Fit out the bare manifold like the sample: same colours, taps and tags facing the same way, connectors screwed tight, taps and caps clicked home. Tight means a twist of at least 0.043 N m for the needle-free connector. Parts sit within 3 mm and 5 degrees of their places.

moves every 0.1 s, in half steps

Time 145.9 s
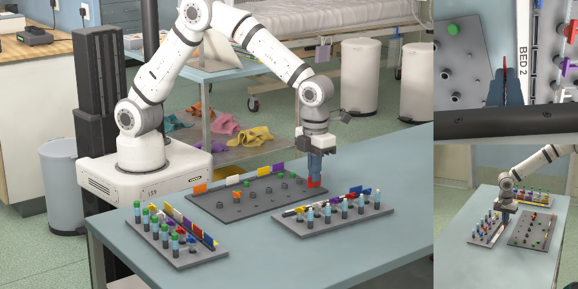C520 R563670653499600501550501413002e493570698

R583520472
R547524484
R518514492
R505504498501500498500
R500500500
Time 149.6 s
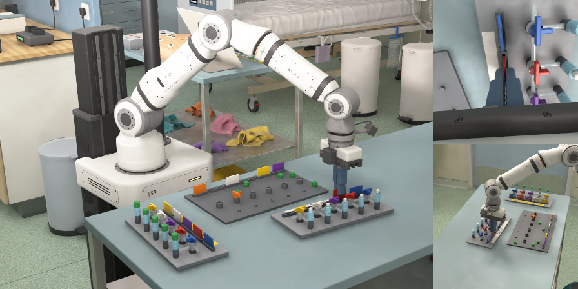C520 R575677649500600500548500412002e503580694

R506504502
R505504504
R502504505
R500504506
R497500501
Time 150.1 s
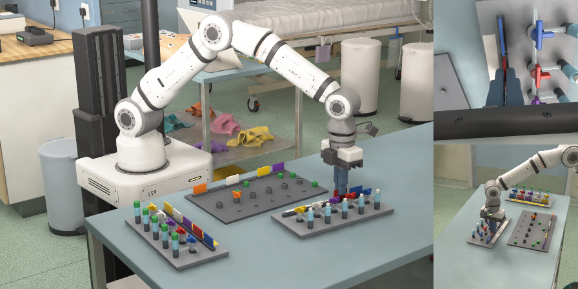C520 R576677649500600500548500412002e503580694

hold
R499498497
R499500497
hold
hold
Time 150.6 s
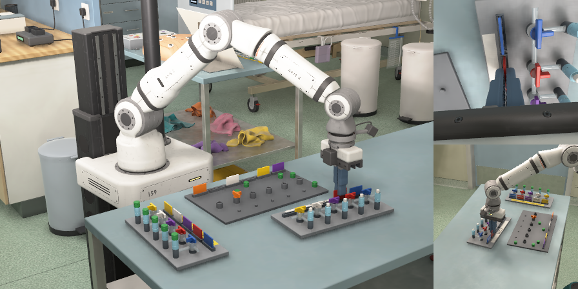C520 R576677649500600500548500412002e503580694

R500504500
R500508500
R500508500
R500504500500500500513
hold
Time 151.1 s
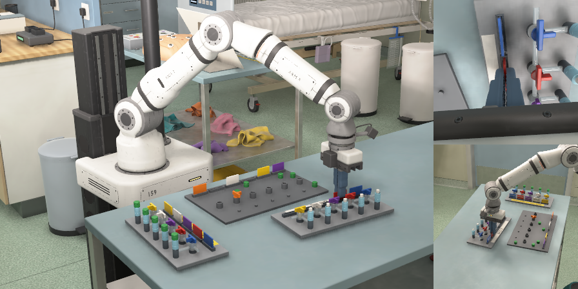C520 R576679649500600500548500412002e503581694

hold
hold
hold
hold
R500496500
R500482500
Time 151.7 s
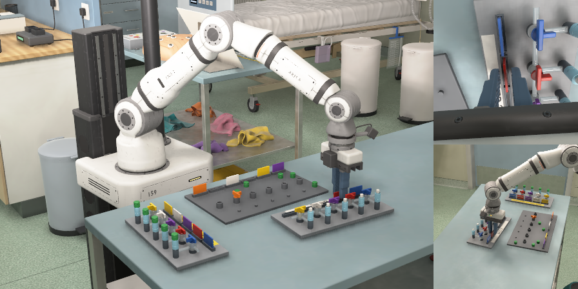C520 R576679649500600500548500412015e503581694

R497466503
R486458520
R472462545500498500500
R455472575500496500500
R437486598500496500500
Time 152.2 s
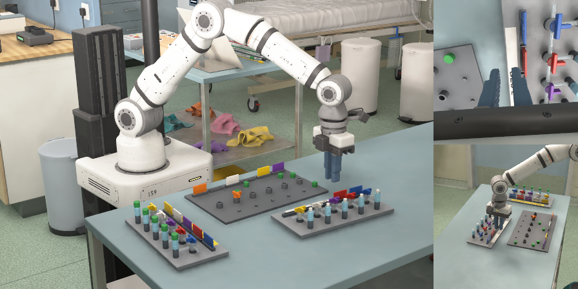C520 R570670658500600500549500413015e496572700

R430494610500494500500
R430498610500494500500
R431500609502494501500
R431502609
R432506607502496501500
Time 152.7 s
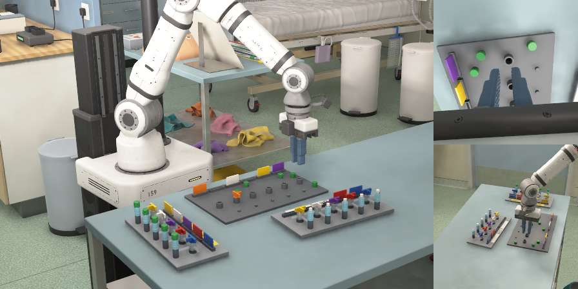C520 R551669687501600500553500415015e480557716

R437512598499496502500
R457520569499496502500
R477524538
R492516514
hold
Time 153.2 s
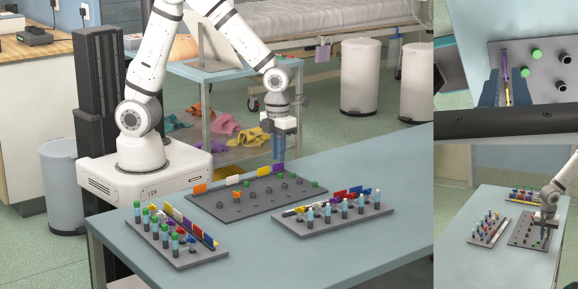C520 R541674702500600499555499417015e473553723

R500500500
hold
R500500500
hold
R500506500
R500516500
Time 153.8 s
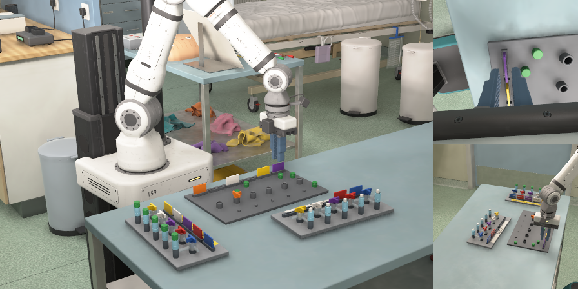C520 R541674703500600500555500417015e474554723

R499522502
R499524502
R500520500
R500512500
R500506500
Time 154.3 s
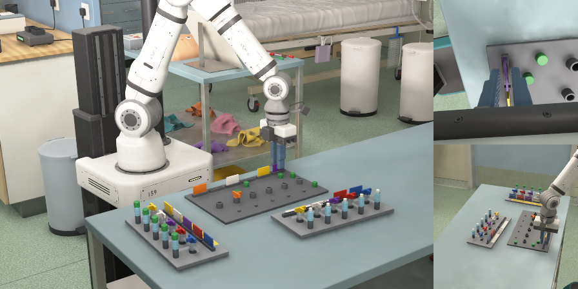C520 R540680703500600500555500417015e477555722

hold
hold
R500498500501500498485
hold
hold
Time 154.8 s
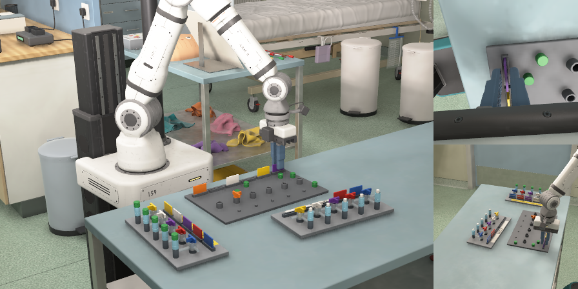C520 R540680703501600500555500417006e477555722

hold
hold
hold
R500494500
R500488500
R500478500
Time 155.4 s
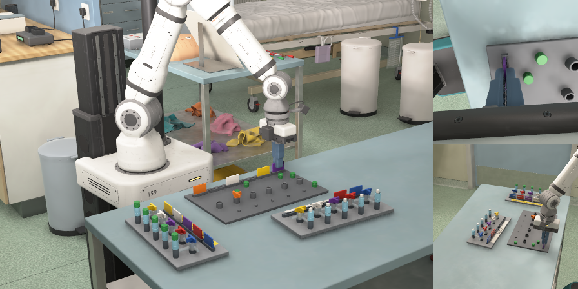C520 R540679703500600500555500417002e476555722

R501470496
R509464478
R518464451499502502500
R531476418499504502500
R543488392500504500500
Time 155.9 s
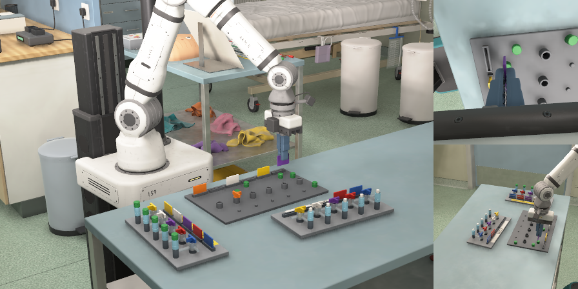C520 R544670693500600500554500416002e476555719

R548496379500504500500
R547498377500504500500
R546500378498506499500
R546502378
R547508383498504499500
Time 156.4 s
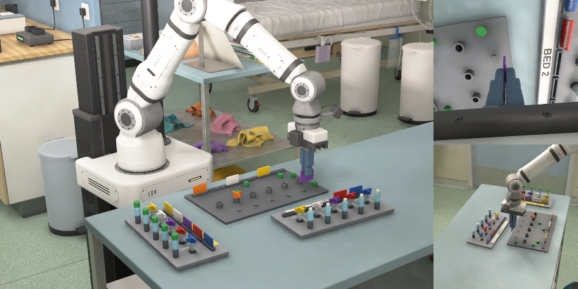C520 R558670661500600500551500414002e488565703

R543514392498504499500
R529520423498504499500
R516522457
R508514484
R503504497
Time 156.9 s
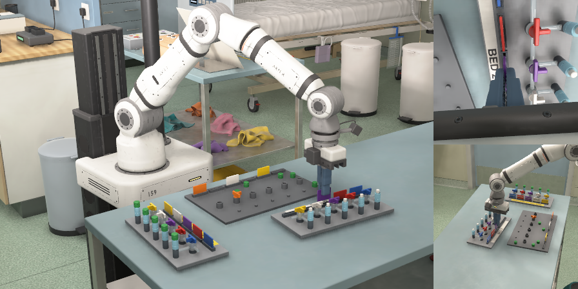C520 R565674643500600500548500413002e496575692

hold
hold
hold
hold
R499506502
R499512502
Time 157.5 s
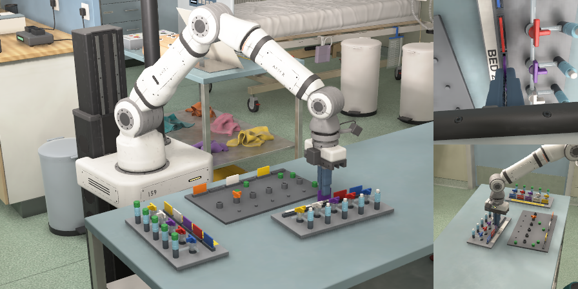C520 R565675643500600500549500413002e496575692

R499514502
R498510499
R500504500
hold
hold
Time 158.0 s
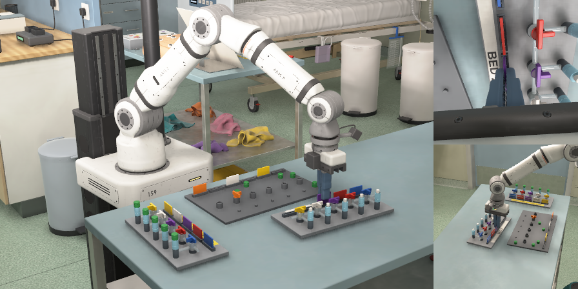C520 R565677643500600500548500413002e497576692

hold
R500504500
R500508500
R500508500
R500504500500500500513
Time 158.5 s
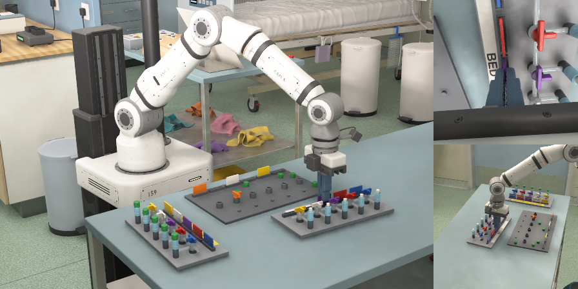C520 R565679643500600500549500413002e497577692

hold
hold
hold
hold
hold
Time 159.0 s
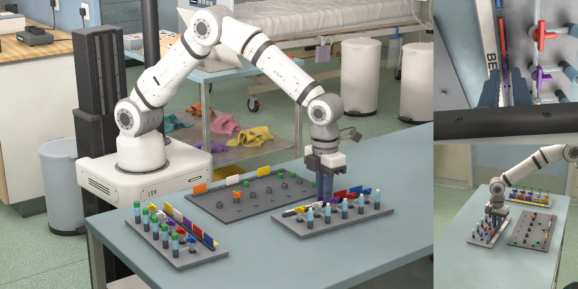C520 R565679643500600500548500413015e497577692

R500496500
R500478500
R495458502
R477452517
R450458535
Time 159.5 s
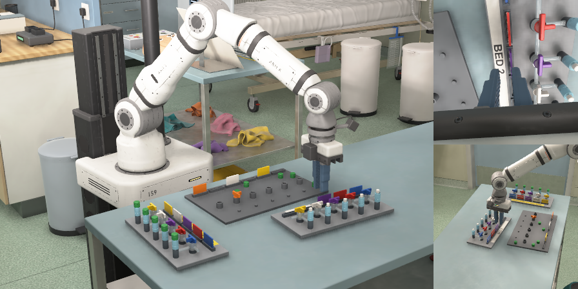C520 R561671645500600500549500413015e494573694

R421470556500496500500
R396484570
R387494579502496501500
R384500580502494501500
R384502580
